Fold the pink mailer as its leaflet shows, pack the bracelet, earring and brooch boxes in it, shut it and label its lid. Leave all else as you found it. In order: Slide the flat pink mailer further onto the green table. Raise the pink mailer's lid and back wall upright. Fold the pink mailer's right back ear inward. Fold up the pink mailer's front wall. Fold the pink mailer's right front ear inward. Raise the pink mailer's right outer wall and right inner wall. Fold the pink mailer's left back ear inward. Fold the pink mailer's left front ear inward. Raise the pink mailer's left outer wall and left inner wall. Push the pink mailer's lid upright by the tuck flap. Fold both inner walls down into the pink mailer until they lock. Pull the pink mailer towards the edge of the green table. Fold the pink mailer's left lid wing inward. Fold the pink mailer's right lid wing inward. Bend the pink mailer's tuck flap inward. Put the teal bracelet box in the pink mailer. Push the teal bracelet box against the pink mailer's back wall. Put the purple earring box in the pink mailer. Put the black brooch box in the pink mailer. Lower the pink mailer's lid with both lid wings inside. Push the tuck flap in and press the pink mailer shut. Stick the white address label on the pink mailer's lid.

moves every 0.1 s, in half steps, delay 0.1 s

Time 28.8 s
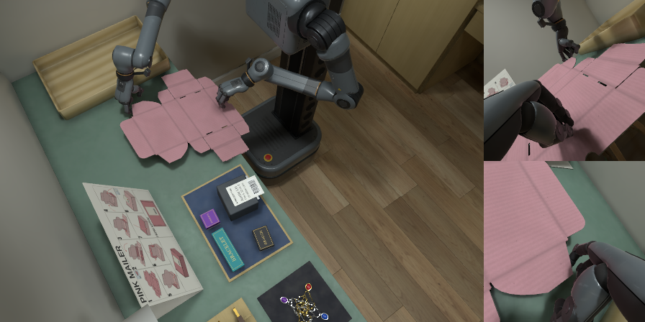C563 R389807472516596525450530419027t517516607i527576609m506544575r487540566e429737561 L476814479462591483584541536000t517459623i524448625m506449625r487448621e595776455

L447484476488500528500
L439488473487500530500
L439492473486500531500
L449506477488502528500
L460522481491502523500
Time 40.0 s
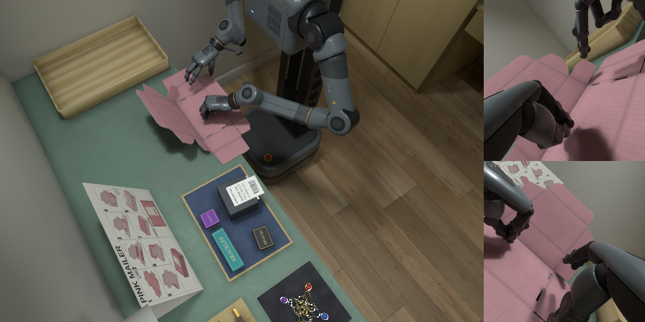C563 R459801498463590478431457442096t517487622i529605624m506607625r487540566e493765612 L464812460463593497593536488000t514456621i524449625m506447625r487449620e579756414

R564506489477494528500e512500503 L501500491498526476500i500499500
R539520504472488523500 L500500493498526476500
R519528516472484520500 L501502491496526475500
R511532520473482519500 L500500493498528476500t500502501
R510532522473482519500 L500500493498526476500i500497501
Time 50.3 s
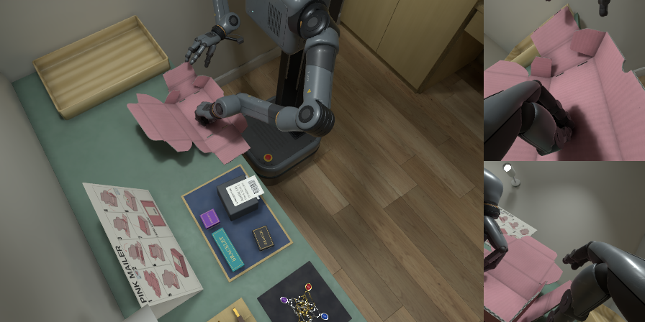C563 R453792509457570443449429452096t517488622i529605624m506607625r487540566e468733624 L464816455499600500585501448000t515461621i524452624m506450624r487448621e551727398

R513518466521496473500
R526526452522498474500e505556480
R536532442522500474500e510584464
R541534438524502475500e509596450
R538536439526504476500e505596436
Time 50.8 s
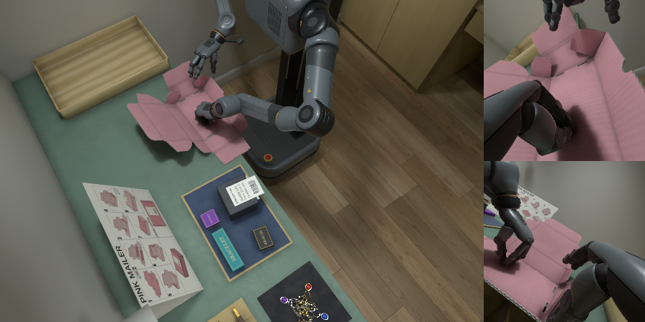C563 R461799497479588458435456439096t517488622i529605624m506607625r487540566e469750616 L464816455499600500585501448000t515461621i524452624m506450624r487448621e551727398

R534542450526510483500e509592429
R526546464528516491500
R521548473528520496500
R514546476527520497500
R495534476522514494500
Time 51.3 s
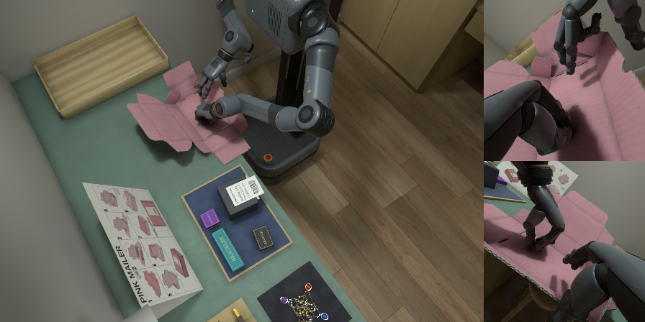C563 R469811487487598484422480440096t517488622i529605624m506607625r487540566e475772596 L464816455499600500585501448000t515461621i524452624m506450624r487448621e551727398

R479524476516506489500
R472514481515502483500 Li500496501
R476506486514500480500
R483510493511500486500
R491518499506500490500e490498494
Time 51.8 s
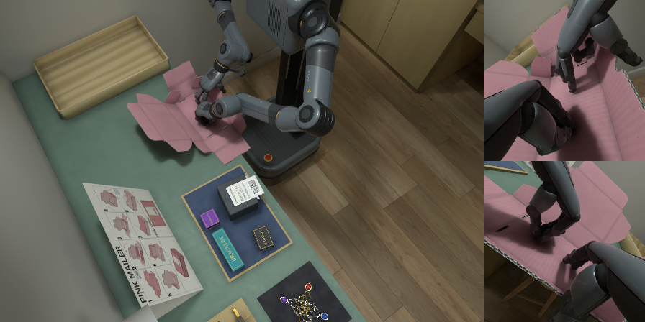C563 R465816483499600499418499442096t517485621i529605624m506607625r487540566e473776587 L464816455499600500585501448000t515461621i524451624m506450624r487448621e551727398

hold
R495522501t500503501
Rm500500501 Lt502499500i500497501
Rt500504501
L509520496t501499500r500499500
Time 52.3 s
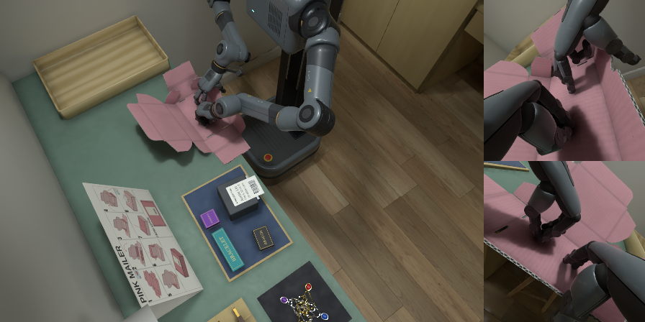C563 R465816483501600500418500442096t517485621i529605624m506607624r487540566e473775587 L465816455499600500585501448000t515461621i524451624m506450624r487448621e551727398

R495522501t500506502 L508492486501492498500t500512503i501483504m500487504r499486504
R495524501 L508460470503484499500t500532504i503463504m500466505r497465505
Rt500507502m500500502 L508450447506476501500t501548500i504454499m500448500r496454501
Rt500506501 L515464428508468502500t501539498i503465496r497464498
R495524501506500494500t500504501 L520474419508464502500t501525496i502478495
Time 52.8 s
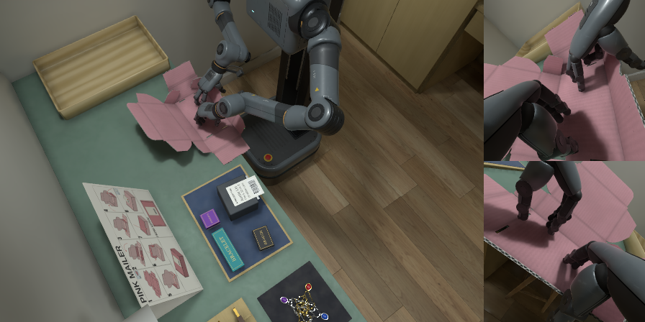C563 R465816483500600500418500442096t517486621i529605624m506608624r487540566e473776587 L468808447498600503592503461074t516498624i528408627m506407629r483408625e563722396

Rt500502500 L521476417508464502500t500510498m500492498r499490497
Rt500500499 L518478418509464501500m500496498
Rt500498499m500498501 L513484419509464501500m500498499
Rt500499500 L502496418510466499500t501499500
L490512418512466495500
